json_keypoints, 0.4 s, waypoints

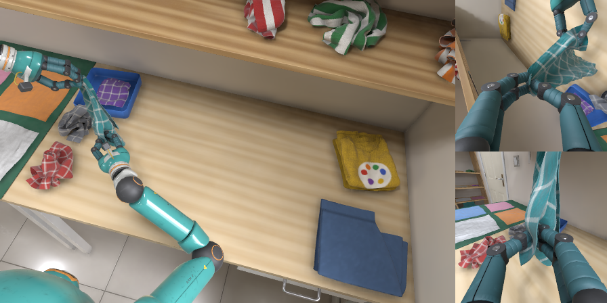R 571 66 1004, 67 72 -19, 74 -67 9, 0, tips 0 -4 145, 12 2 146, -12 2 147. L 617 111 1190, 37 -67 -64, -24 60 -77, 0, tips 0 6 142, 12 -9 145, -12 -8 145. Base. Camera 109 -404 1842, 53 8 -84, 25 -97 6
{"right": {"points": [490.1, -20.3, 1026.7, 563.5, 72.2, 1003.5, 578.3, 58.8, 1005.4], "thumb": [0.0, -3.9, 145.4], "index": [11.5, 1.9, 146.5], "middle": [-11.5, 2.4, 147.2]}, "left": {"points": [572.2, 192.0, 1266.5, 614.5, 117.1, 1182.2, 619.2, 105.2, 1197.5], "thumb": [0.0, 6.2, 142.3], "index": [11.5, -8.9, 145.2], "middle": [-11.5, -8.3, 145.2]}, "base": [0.0, 0.0, 0.000]}

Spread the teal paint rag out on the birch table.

{"right": {"points": [491.7, -45.2, 1050.5, 563.5, 45.3, 1016.5, 578.5, 32.7, 1020.4], "thumb": [0.0, 25.2, 125.3], "index": [11.5, -21.2, 132.3], "middle": [-11.5, -23.0, 132.2]}, "left": {"points": [569.7, 203.2, 1258.0, 615.1, 128.3, 1175.4, 618.6, 116.1, 1190.9], "thumb": [0.0, -15.7, 129.2], "index": [11.5, 11.0, 135.0], "middle": [-11.5, 11.4, 135.2]}}
